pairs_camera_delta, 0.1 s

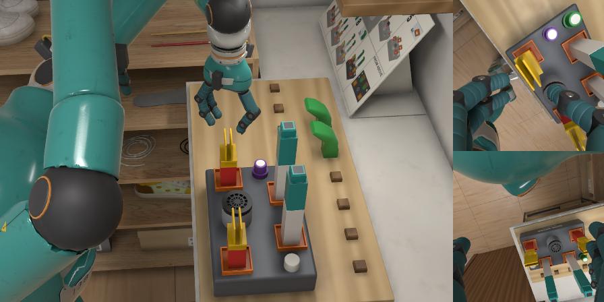R -180 -50 940, 0 70 71, 14 -70 70, 126, tips 0 -75 146, 12 74 147, -12 74 147. L 2 -57 1172, -1 72 70, 85 37 -38, 41, tips 0 30 145, 12 -29 146, -12 -29 147. Base. Camera 1030, 0 -71 -71

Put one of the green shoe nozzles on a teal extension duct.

R: position x=+0 y=+0 z=+0 rotation rx=-0.1 ry=+0.0 rz=+0.0 | L: position x=+27 y=-24 z=+40 rotation rx=+0.6 ry=+6.6 rz=+6.6 grip=-1 thumb thumb_x=+0 thumb_y=+0 thumb_z=+0 index index_x=+0 index_y=+0 index_z=+0 middle middle_x=+0 middle_y=+1 middle_z=+0 | base forward=+0 left=+0 turn_left=+0.0
